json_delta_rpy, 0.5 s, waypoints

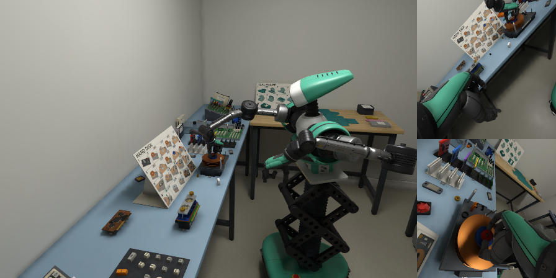R 554 -121 89, 1 0 -100, -52 -85 0, 13, tips 16 27 107, 17 66 109, 7 45 63, -10 43 56, -22 41 51. L 331 399 221, -1 0 -100, -86 50 1, 38, tips 15 -10 125, 15 -83 126, 6 -43 74, -10 -40 66, -22 -39 59. Base. Camera 591 1297 762, -1 -93 -37, -100 2 -2

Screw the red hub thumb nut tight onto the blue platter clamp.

{"right": {"position": {"x": 0.4, "y": -2.0, "z": -0.9}, "rotation": {"roll": 0.3, "pitch": 0.0, "yaw": 58.4}, "grip": 0.25, "thumb": {"thumb_x": -0.3, "thumb_y": -7.0, "thumb_z": 0.5}, "index": {"index_x": -0.9, "index_y": 8.3, "index_z": -0.6}, "middle": {"middle_x": 0.0, "middle_y": -1.5, "middle_z": 6.0}, "ring": {"ring_x": 0.0, "ring_y": -1.5, "ring_z": 4.0}, "little": {"little_x": 0.5, "little_y": -2.0, "little_z": 3.5}}, "left": {"position": {"x": 0.2, "y": -0.5, "z": 0.1}, "thumb": {"thumb_x": 0.0, "thumb_y": -0.1, "thumb_z": 0.0}, "index": {"index_x": 0.0, "index_y": -0.4, "index_z": 0.0}, "middle": {"middle_x": 0.0, "middle_y": -0.1, "middle_z": -0.5}, "ring": {"ring_x": -0.1, "ring_y": -0.1, "ring_z": 0.0}, "little": {"little_x": 0.2, "little_y": 0.1, "little_z": 0.1}}, "base": {"forward": 0.0, "left": -0.1, "turn_left": 0.0}}
